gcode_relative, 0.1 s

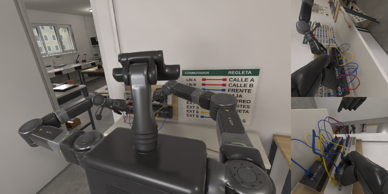R 644 174 1047, 70 0 -71, 0 100 0, 4, tips 16 33 123, 16 61 124, 6 44 70, -9 40 63, -22 39 57. L 460 372 1025, 61 22 -76, -34 94 0, 12, tips 15 -28 124, 15 -66 125, 7 -44 75, -10 -40 66, -21 -39 60. Base. Camera -254 -143 1456, 84 40 -36, 40 -91 -10

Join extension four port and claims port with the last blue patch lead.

T1 G91 G1 X-5.8 Y-0.6 Z6.1 A0.0 B0.0 C0.0 S11.4
T1 M100 (thumb) -0.3 -2.5 0.0
T1 M100 (index) -0.2 1.7 -0.2
T2 G91 G1 X0.0 Y0.0 Z0.0 A0.0 B0.0 C0.0 S13.3
